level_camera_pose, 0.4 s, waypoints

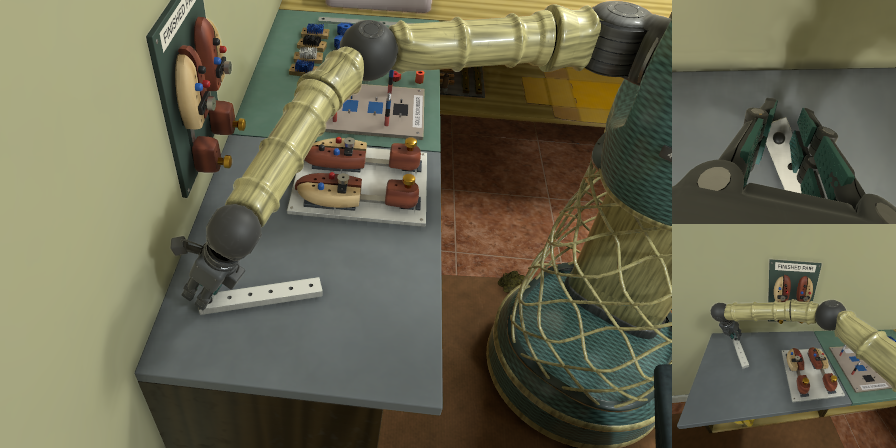R -240 908 714, -38 90 19, 44 -1 90, 28. Base. Camera 953, 1 71 70, 100 -2 0
R440727429462590519544499590028 B500500500

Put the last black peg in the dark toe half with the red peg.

R440727429462590519544500590000
